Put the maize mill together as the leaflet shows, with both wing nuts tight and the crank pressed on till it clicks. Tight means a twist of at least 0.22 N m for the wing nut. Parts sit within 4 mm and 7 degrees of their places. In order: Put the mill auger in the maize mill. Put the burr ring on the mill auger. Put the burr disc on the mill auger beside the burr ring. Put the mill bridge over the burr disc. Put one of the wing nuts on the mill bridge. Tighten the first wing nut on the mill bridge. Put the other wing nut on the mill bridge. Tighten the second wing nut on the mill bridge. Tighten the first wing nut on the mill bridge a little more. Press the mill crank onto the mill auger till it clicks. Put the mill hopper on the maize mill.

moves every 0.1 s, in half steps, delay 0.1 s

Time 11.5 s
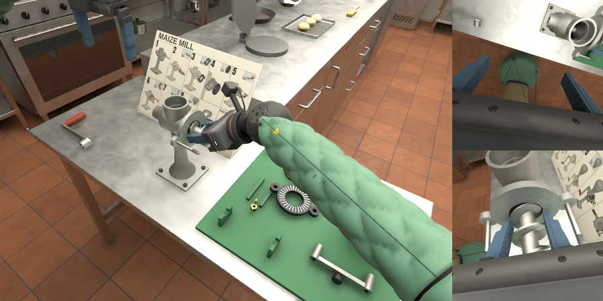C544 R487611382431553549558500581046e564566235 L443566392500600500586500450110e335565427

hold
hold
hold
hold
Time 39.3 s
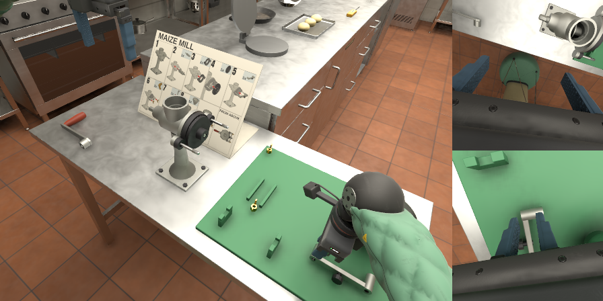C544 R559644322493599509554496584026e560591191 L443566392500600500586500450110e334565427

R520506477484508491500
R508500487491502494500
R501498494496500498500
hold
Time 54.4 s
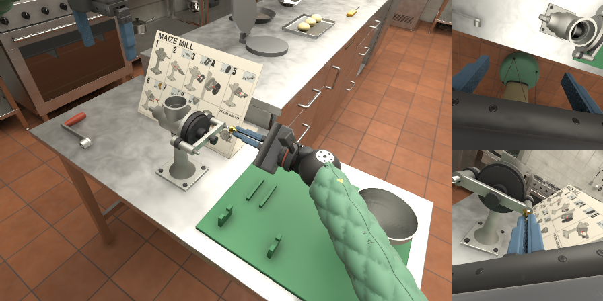C544 R511609383418500557544435563003e566609225 L442566392500600500586500450110e334565427

R487498506
R489496505
R491498504
R491496504
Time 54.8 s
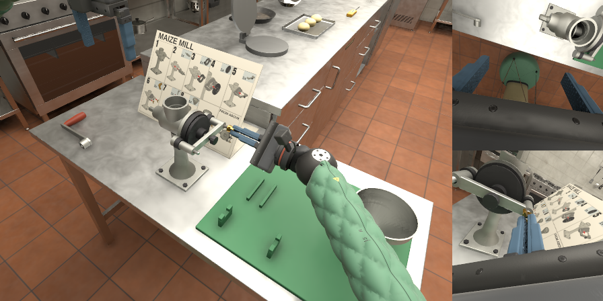C544 R509610384418501558544436563003e566609226 L442566392500600500586500450110e334565427

R489496505
R487496506495500503500
R491496504468502521500e502484518
R496496501440502543500e503474515
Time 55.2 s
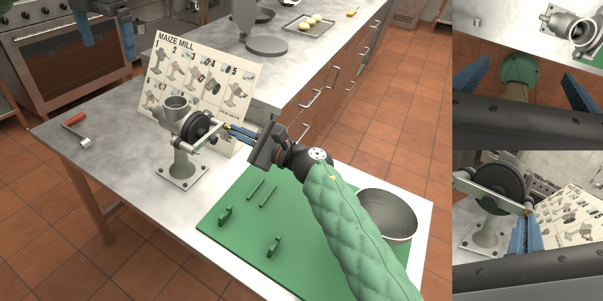C544 R508610386419501558545437564003e566609228 L442566392500600500586500450110e334565427

R497496499425502553500
R497496499426502552500
R497496499455500533500
R497496499483500511500
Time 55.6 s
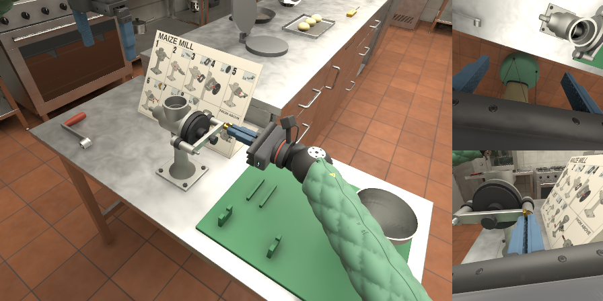C544 R507610386419501558558491581003e566604228 L442566392500600500586500450110e334565427

hold
hold
R497496499500500500539
hold
hold
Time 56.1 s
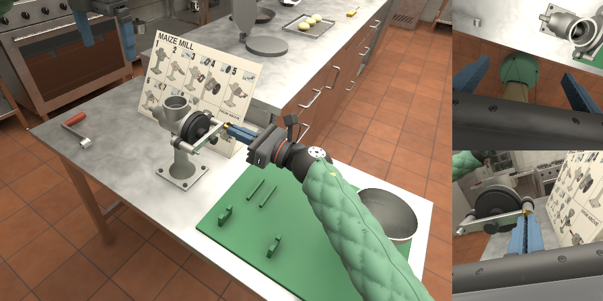C544 R507610386418501558558501582003e566603228 L442566392500600500586500450110e334565427

hold
hold
hold
R496498501
R494498509e501500519
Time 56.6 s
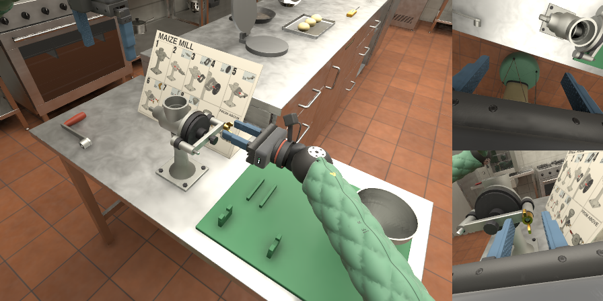C544 R507610386418501558558501582042e566603228 L442566392500600500586500450110e334565427

R495494518503500501500e501500533
R498476518
R503464515
R507464517
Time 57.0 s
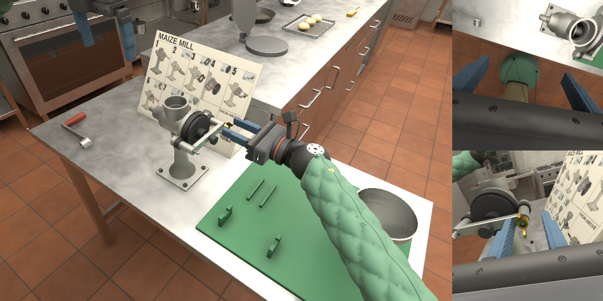C544 R507609389418500558558500582042e566602231 L442566392500600500586500450110e334565427

R513480523
R516498528
R519512528500500500500
R512530521
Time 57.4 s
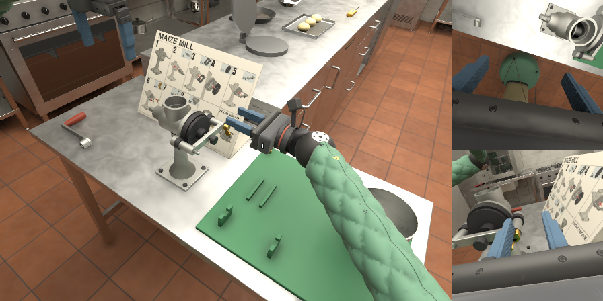C544 R510604393418500557557500582043e567601235 L442566392500600500586500450110e334565427

R504540509
R496542498
R489540488e499516498
R482524476
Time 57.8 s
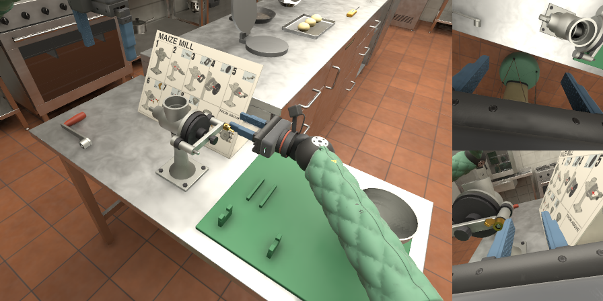C544 R512612396418500557557500582042e566605238 L443566392500600500586500450110e335565427

R477506470
R477490470
R479474476
R486458486
